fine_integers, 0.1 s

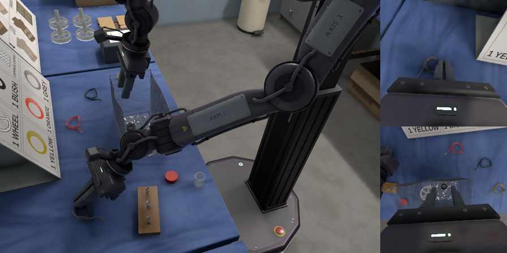R 491 -41 158, 26 0 -97, 0 -100 0, 37. L 653 182 18, 73 8 -68, 11 -99 0, 4. Base. Camera 613 687 748, -29 -65 -70, -94 34 8
49063,-4103,15754,-31141,-13,-4129,3721,65258,18233,1800,-28387,-1577,-12368,440,0,0,0

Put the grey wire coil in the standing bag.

48718,-5106,18843,-31104,56,-4391,2593,65233,18343,1821,-28393,-1572,-12370,42,15,8,1
